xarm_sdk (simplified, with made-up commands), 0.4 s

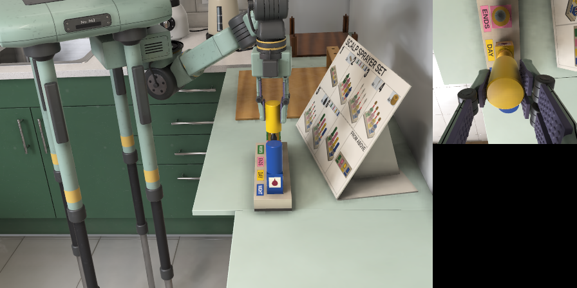R 297 -573 1097, 0 0 -100, 83 -55 0, 34. Base. Camera -245 -1577 1585, 33 83 -44, 91 -40 -7
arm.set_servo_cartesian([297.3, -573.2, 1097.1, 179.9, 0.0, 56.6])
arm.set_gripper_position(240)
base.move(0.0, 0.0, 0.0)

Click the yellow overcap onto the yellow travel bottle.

arm.set_servo_cartesian([297.2, -573.2, 1056.6, 179.9, -0.1, 56.6])
arm.set_gripper_position(0)
base.move(0.0, 0.1, 0.0)
